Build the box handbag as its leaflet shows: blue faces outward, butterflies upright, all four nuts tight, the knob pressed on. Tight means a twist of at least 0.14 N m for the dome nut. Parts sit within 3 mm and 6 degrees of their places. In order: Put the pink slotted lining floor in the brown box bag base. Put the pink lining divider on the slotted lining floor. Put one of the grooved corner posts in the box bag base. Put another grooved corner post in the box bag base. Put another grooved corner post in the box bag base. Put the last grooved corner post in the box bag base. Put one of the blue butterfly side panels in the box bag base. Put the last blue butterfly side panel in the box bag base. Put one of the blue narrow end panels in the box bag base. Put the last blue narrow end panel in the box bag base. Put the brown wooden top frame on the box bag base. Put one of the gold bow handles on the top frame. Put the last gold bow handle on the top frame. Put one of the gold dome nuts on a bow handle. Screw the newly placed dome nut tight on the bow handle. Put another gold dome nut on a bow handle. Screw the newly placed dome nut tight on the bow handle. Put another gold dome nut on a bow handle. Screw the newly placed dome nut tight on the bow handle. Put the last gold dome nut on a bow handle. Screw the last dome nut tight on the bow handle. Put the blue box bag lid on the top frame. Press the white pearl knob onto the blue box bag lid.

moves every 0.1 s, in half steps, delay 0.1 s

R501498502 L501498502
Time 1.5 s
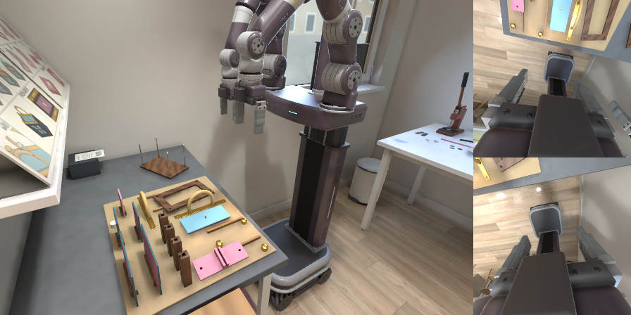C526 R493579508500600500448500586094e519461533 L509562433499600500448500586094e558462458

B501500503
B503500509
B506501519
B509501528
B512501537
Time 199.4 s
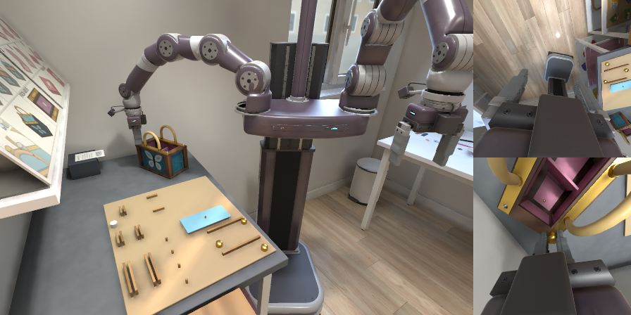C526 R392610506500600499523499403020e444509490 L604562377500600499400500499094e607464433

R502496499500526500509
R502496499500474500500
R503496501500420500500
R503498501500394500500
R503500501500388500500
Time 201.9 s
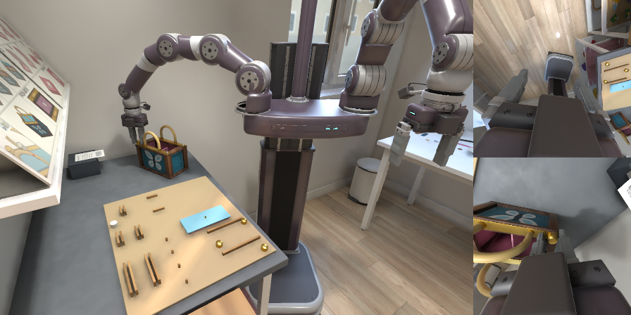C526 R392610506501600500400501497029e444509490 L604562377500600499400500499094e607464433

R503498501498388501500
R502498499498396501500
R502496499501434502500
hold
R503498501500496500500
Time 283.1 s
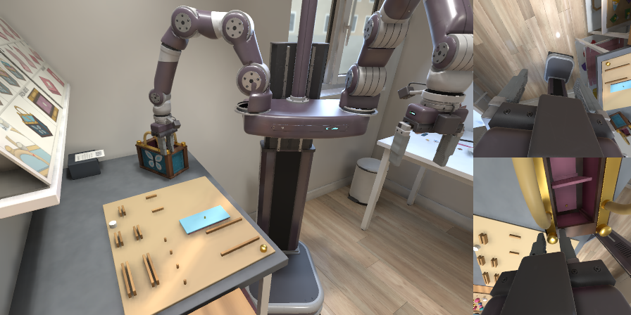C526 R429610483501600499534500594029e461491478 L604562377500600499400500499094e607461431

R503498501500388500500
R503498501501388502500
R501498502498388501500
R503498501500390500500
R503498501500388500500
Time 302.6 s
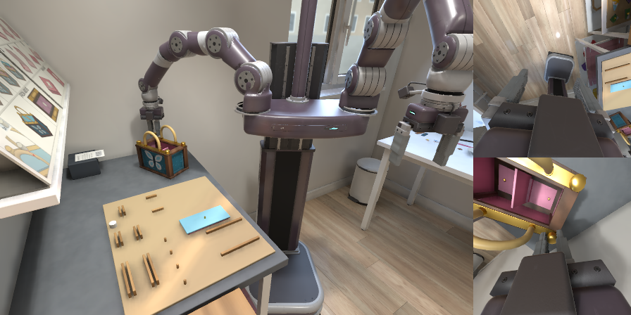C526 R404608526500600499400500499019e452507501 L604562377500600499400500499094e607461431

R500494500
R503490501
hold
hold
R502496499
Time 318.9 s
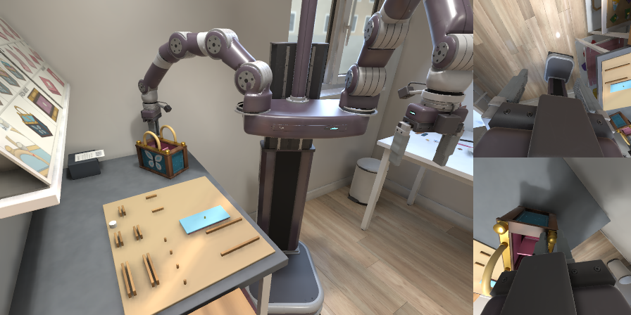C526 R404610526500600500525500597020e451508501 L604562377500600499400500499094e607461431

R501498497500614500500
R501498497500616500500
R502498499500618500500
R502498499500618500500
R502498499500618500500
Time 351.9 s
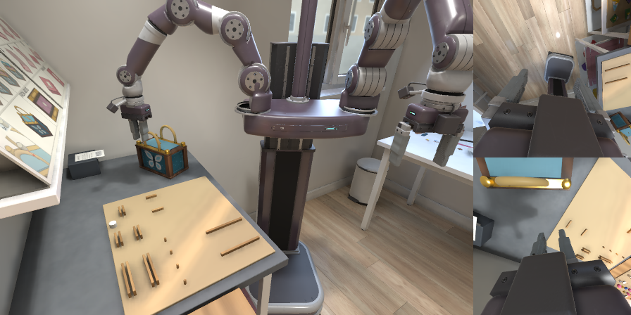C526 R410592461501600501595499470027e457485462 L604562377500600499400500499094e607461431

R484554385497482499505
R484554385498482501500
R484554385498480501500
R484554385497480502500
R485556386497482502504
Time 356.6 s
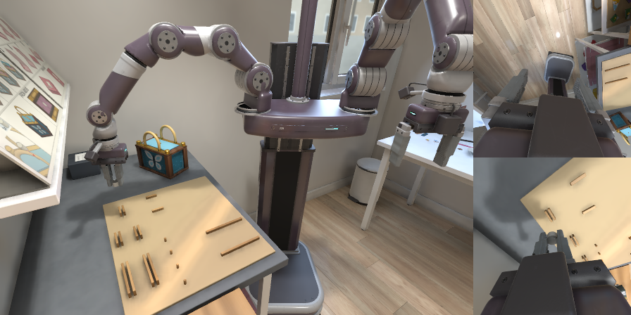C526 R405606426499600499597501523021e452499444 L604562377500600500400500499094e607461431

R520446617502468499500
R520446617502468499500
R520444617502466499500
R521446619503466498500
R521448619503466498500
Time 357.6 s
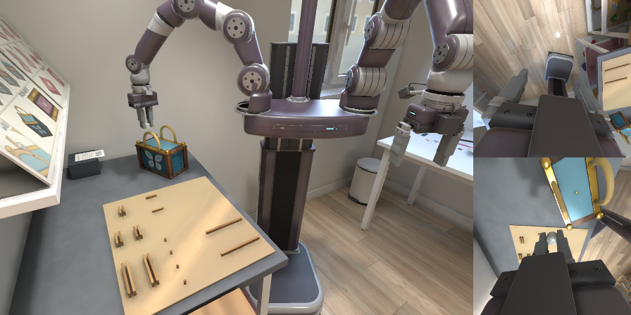C526 R414580487499600498567502575021e465477478 L604562377500600499400500499094e607461431

R514518587502476499500
R510548568502480499500
R509570552503484501500
R508582533503490501500
R505582518501494502500
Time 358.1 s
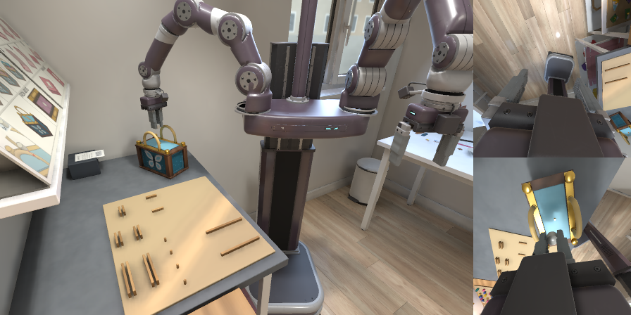C526 R416594503500600499554501584021e460485488 L604562377500600499400500499094e607461431

R506566508
R502544503
R503522501
hold
hold
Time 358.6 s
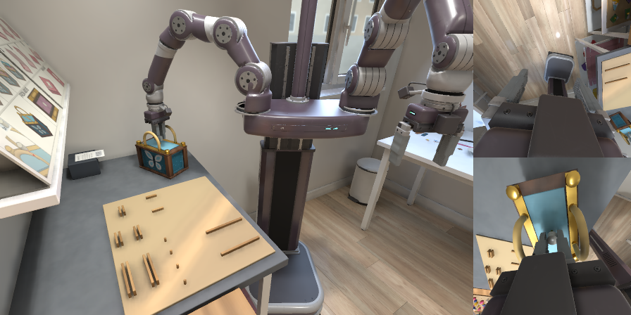C526 R416605504500600499553501585021e457492490 L604562377500600499400500499094e607461431

hold
hold
hold
R502498499
hold
R502498499
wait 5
R503502501
R503506501501500497500
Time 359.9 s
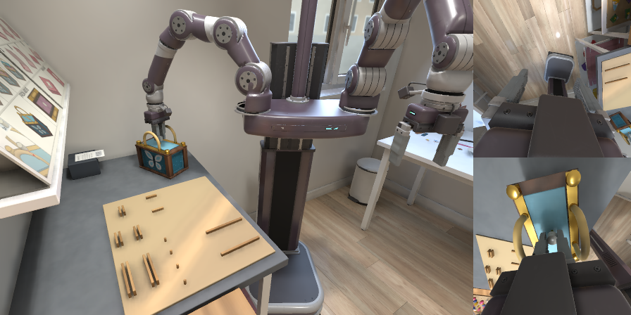C526 R416605504500600499553501585021e457492490 L604562377500600499400500499094e607461431

R502508499
R502508499
R502508499
R503510501
R503510501
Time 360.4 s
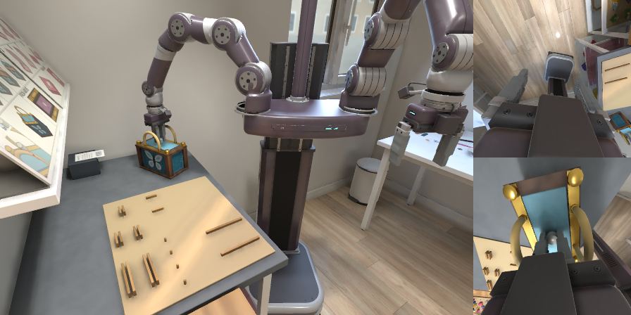C526 R416608504501600499553500585021e455494490 L604562377500600499400500499094e607461431

R503498501
hold
hold
hold
hold
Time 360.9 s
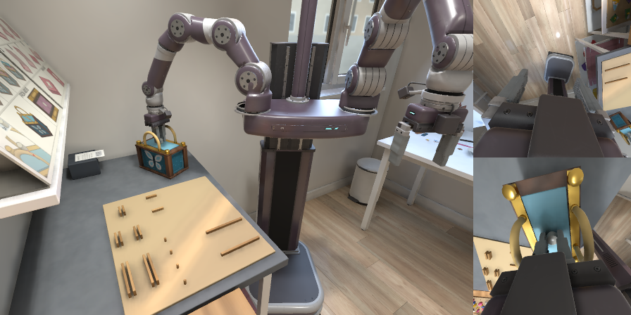C526 R416608504501600499553500585021e455494490 L604562377500600499400500499094e607461431

hold
R503492501
R500488500
R500490500
hold
hold
R503498501
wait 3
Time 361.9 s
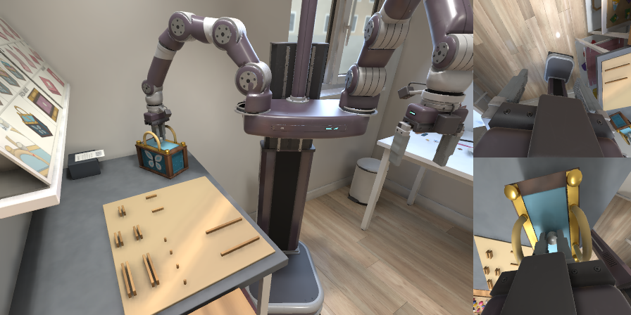C526 R416606504501600499553500585021e456493490 L604562377500600499400500499094e607461431

hold
R503500501
R503504501
R503508501501500502500
R502510499
R502508499
R503498501
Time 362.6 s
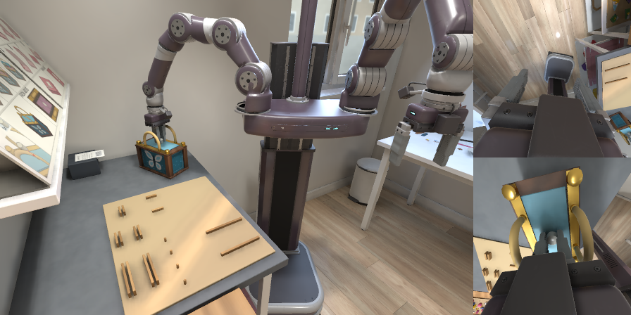C526 R417608504500600500553500585021e456494490 L604562377500600499400500499094e607461431

hold
R500498500
hold
hold
hold
hold
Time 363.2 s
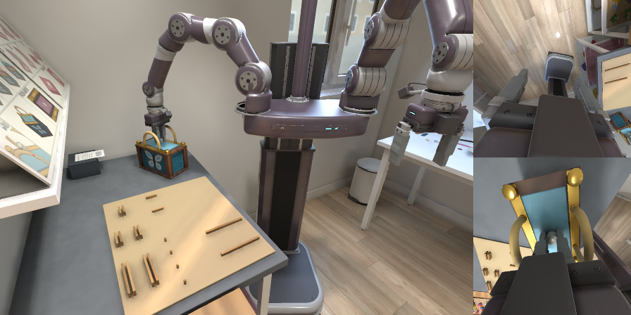C526 R417608504500600500553500585021e456494490 L604562377500600499400500499094e607461431

R503492501
R503488501
R502490499
hold
hold
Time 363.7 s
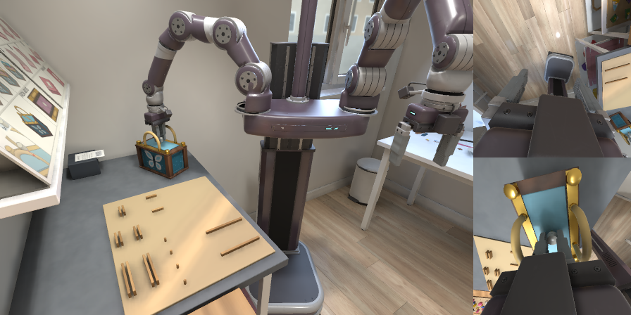C526 R417606504500600500553500585021e456493489 L604562377500600499400500499094e607461431

R501498502
hold
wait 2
R502500499
R500504500499498498500
R501508502
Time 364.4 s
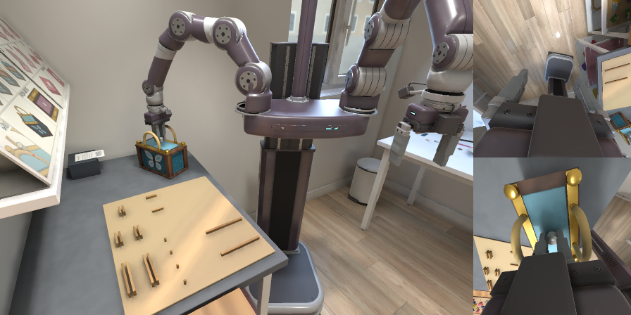C526 R416607504501600500552500585021e456494490 L604562377500600499400500499094e607461431

R501510502
R503510501
R503498501
hold
R500498500
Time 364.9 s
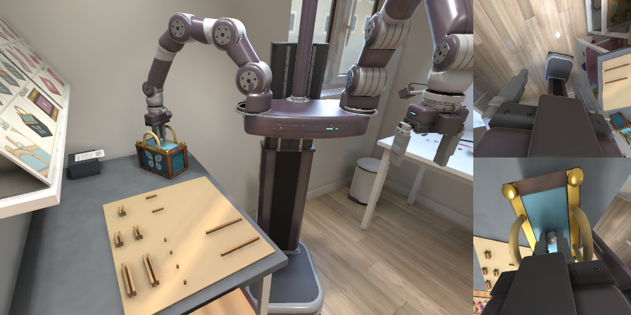C526 R416607504501600499552500586021e455494490 L604562377500600499400500499094e607461431

hold
hold
hold
R503492501
R503488501
R502490499
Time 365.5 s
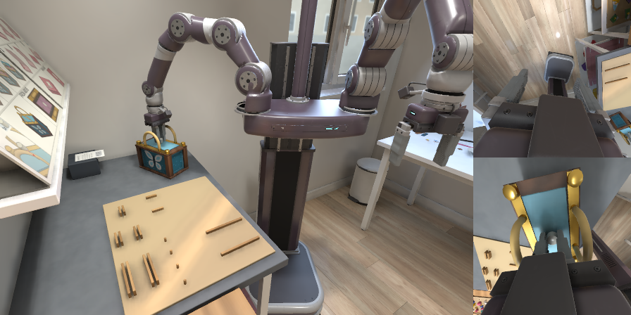C526 R416606504501600499552500586021e456494490 L604562377500600499400500499094e607461431

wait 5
R503498501
hold
hold
hold
R503502501
R503506501499502503500
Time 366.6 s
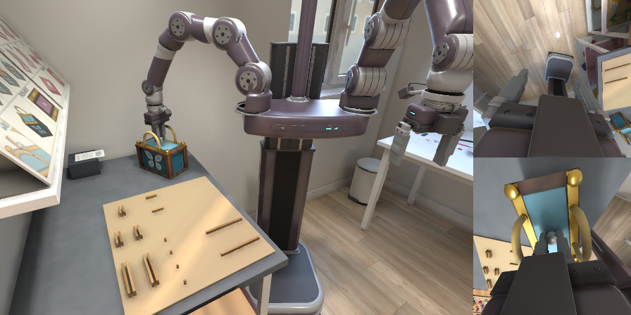C526 R416606504501600499552500586021e456493490 L604562377500600499400500499094e607461431

R503508501
R502508499
R500508500
R502498499
hold
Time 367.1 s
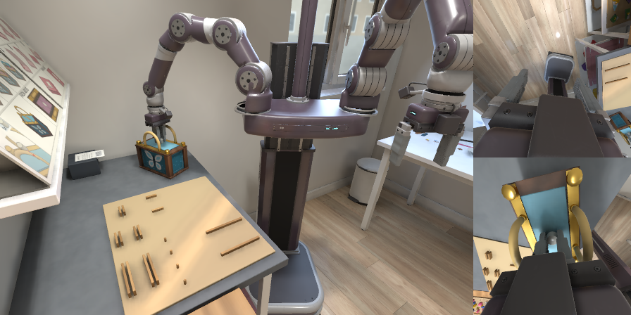C526 R417608504500600499553501585021e456494490 L604562377500600499400500499094e607461431

hold
R501498502
hold
hold
hold
R502492499
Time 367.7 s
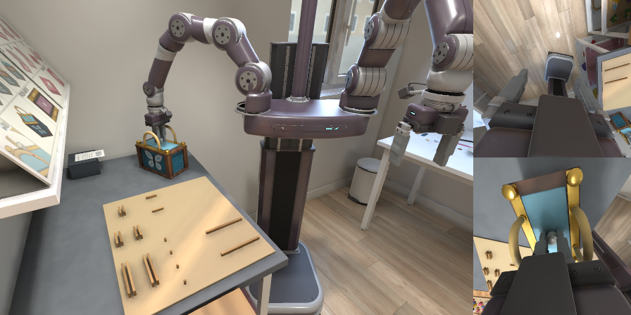C526 R417608504500600499553501585021e456494490 L604562377500600499400500499094e607461431

R502488499
R503490501
R501494502
hold
hold
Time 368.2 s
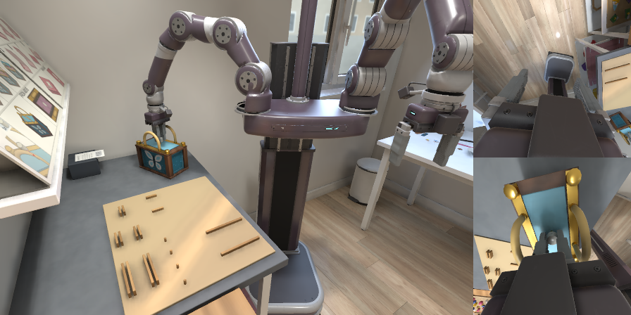C526 R416606504500600499553501585021e456493490 L604562377500600499400500499094e607461431

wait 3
R502500499
R500504500501500497500
R498508501
R500510500
R502510499
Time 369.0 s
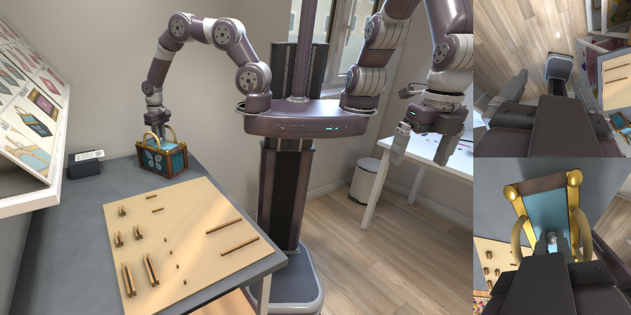C526 R416607504502600499553500585021e455495490 L604562377500600499400500499094e607461431

R503508501
R503506501
hold
R502498499
hold
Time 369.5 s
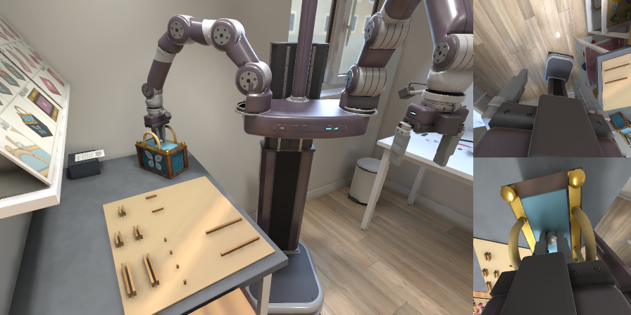C526 R416609504501600499553500585021e455496490 L604562377500600499400500499094e607461431

hold
hold
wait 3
R501500502
R501506502
R503512501
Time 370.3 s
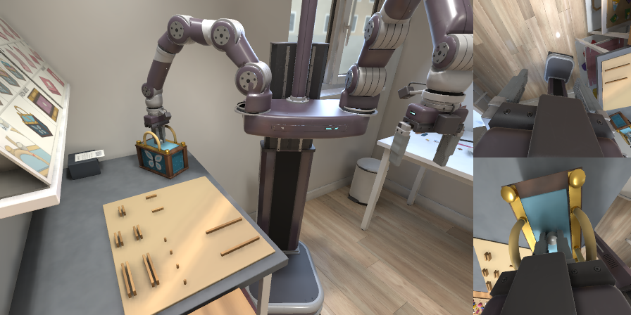C526 R416609504501600499553500585021e455496490 L604562377500600499400500499094e607461431

R503516501
R503518501
R503518501
R503520501
hold
R503522501
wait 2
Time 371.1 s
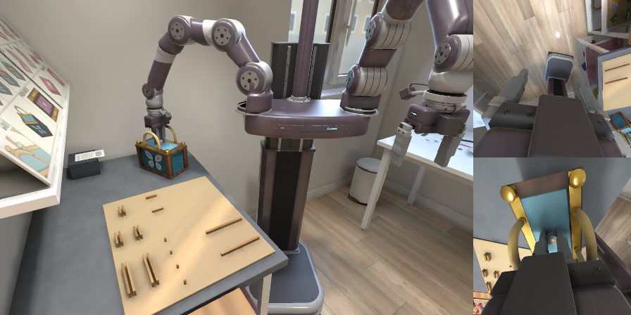C526 R416610504501600499552500585021e454496490 L604563377500600499400500499094e607461430

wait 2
R500502500
R503504501
R503500501
R504496499
R504492499
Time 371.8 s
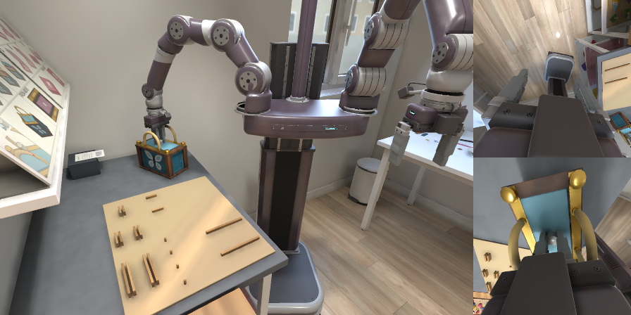C526 R416609504501600499553500585021e455496490 L604562377500600499400500499094e607461431

R503490501
hold
hold
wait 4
R503502498
R504504499
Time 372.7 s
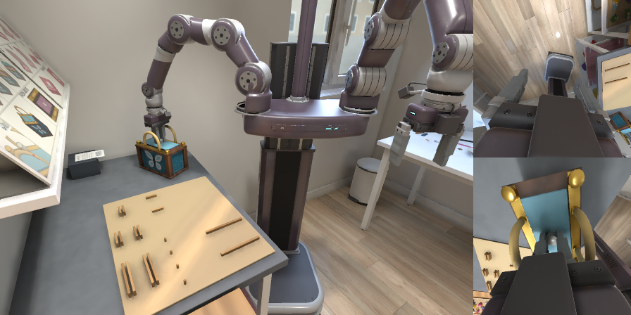C526 R416609504502600499553500585021e455495490 L604562377500600499400500499094e607461431

R503504501
R503502501
hold
hold
hold
R502500499499500498513
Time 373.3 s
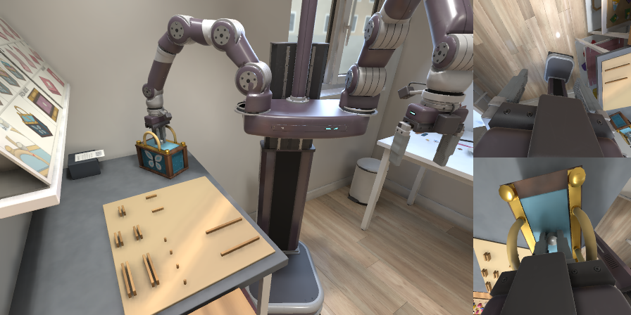C526 R416610504501600499553500585021e455496490 L604562377500600499400500499094e607461431

hold
hold
hold
R503486501
R503464501
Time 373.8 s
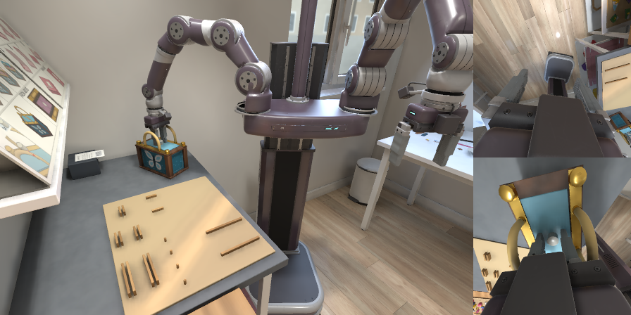C526 R416609504502600499553500585034e455495490 L604562377500600499400500499094e607461431

R504436499
R511410498
R520396494500500500504
R533392487
R546402483500500500504
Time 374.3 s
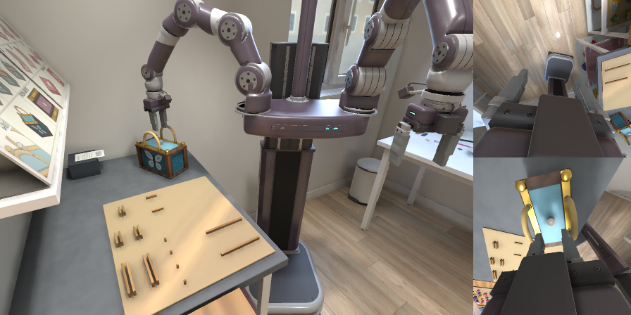C526 R420586503501600499553500585038e466479486 L604562377500600499400500499094e607461431

R554420480
R552440481500500500503
R542462483
R531484489
R520506494
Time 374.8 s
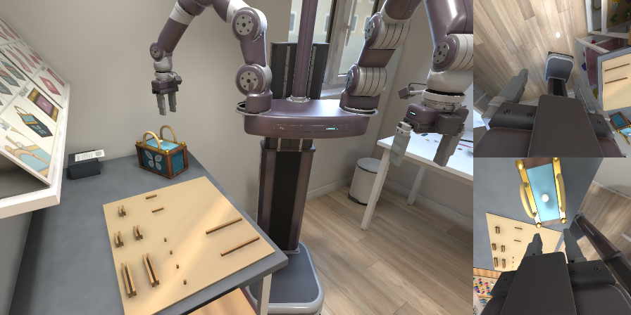C526 R431572498500600500552500585045e479468481 L604562377500600499400500499094e607461431

R511514498
hold
hold
hold
hold
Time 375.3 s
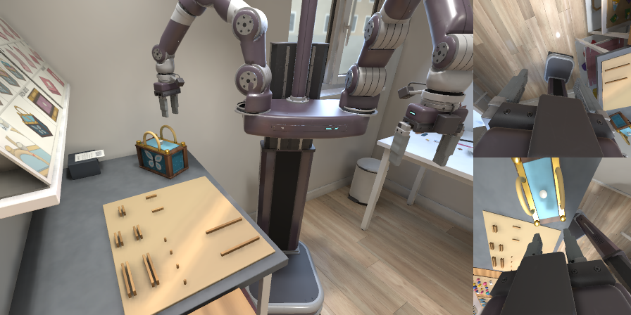C526 R432574498501600499552500585045e479468481 L604562377500600499400500499094e607461431

hold
hold
hold
hold
hold
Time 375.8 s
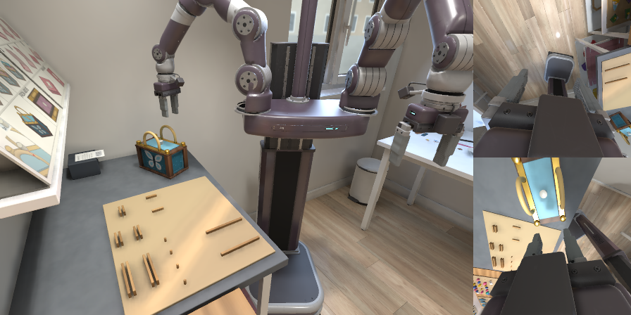C526 R432574498501600499552500585045e479468481 L604562377500600499400500499094e607461431

done
